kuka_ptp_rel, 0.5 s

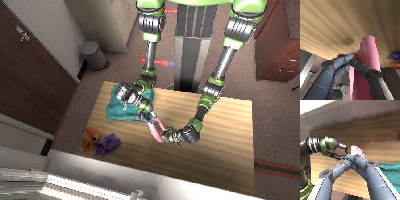R joints 9 22 122 68 -112 119, 550 -153 1123, 30 29 -91, 6 -96 -29, 0, tips 0 0 143, 12 -2 145, -12 4 147. L joints -17 25 84 44 -82 168, 549 -72 953, -40 -40 -83, 70 -71 1, 0, tips 0 6 145, 12 -2 147, -12 0 146. Torso joints 648. Base. Camera 840 14 2022, -41 -20 -89, -22 97 -11

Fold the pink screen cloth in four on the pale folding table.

R: PTP_REL {A1 -1.02, A2 -4.89, A3 6.27, A4 -8.16, A5 4.20, A6 5.09}
L: PTP_REL {A1 -1.00, A2 -6.55, A3 17.01, A4 -11.99, A5 -2.26, A6 1.53}
